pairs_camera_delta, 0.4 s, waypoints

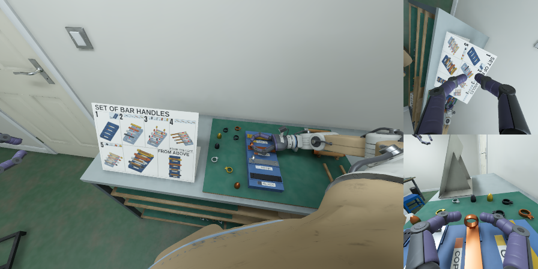R 225 40 675, -97 5 23, 15 -62 77, 31, tips 0 -24 130, 0 23 131. L -439 32 346, 22 -10 97, -33 -94 -2, 14, tips 0 16 146, 0 -15 147. Base. Head -26 49. Camera 1412, 0 -66 -75

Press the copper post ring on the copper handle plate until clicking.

R: position x=-4 y=-6 z=-6 rotation rx=+9.1 ry=+0.8 rz=-1.1 grip=-15 thumb thumb_x=+0 thumb_y=+7 thumb_z=+0 index index_x=+0 index_y=-8 index_z=+0 | L: position x=+0 y=+0 z=+0 rotation rx=+0.0 ry=+0.1 rz=-0.1 grip=-1 thumb thumb_x=+0 thumb_y=+0 thumb_z=+0 index index_x=+0 index_y=+0 index_z=+0 | base forward=+0 left=+0 turn_left=+0.0
